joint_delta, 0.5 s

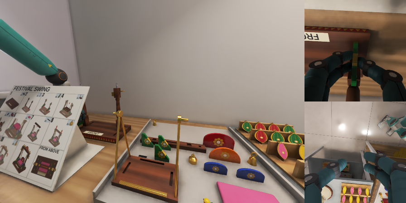R joints 5 146 -4 104 -35 70 55, 363 -407 327, 1 1 -100, -65 76 0, 29, tips 0 -24 145, 12 23 146, -12 23 147. L joints 67 119 -107 89 -54 33 85, 248 717 76, 23 12 -97, -50 87 -2, 2, tips 0 10 145, 12 -10 146, -12 -10 146. Torso joints 476. Base. Head 46 11. Camera 173 67 284, 68 70 -20, 72 -70 0

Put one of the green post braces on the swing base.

R500500500500500500500501t500500500i500500500m500500500 L496489492493510488494498t500481490i500516493m500515493 B500500500 E499500
